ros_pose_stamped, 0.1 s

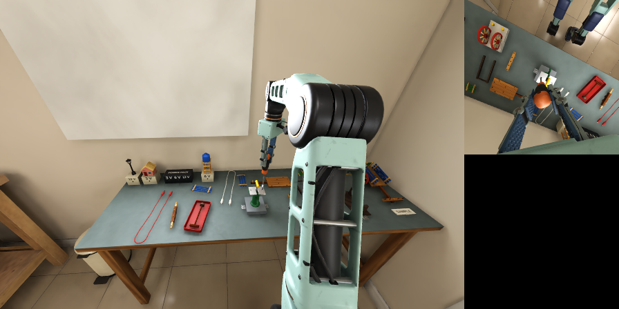R 537 -132 299, -1 1 -100, -56 83 2, 32. Base. Camera 7 119 666, 84 -16 -51, -18 -98 0
pose: {position: {x: 0.5374, y: -0.1323, z: 0.2991}, orientation: {x: 0.294, y: -0.956, z: -0.008, w: 0.001}}
gripper: {position: 0.0322}
base: {forward: 0.0000, left: 0.0000, turn_left: 0.000}

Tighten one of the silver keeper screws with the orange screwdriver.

pose: {position: {x: 0.5379, y: -0.1328, z: 0.2932}, orientation: {x: 0.290, y: -0.957, z: -0.008, w: 0.002}}
gripper: {position: 0.0003}
base: {forward: 0.0001, left: -0.0002, turn_left: 0.000}
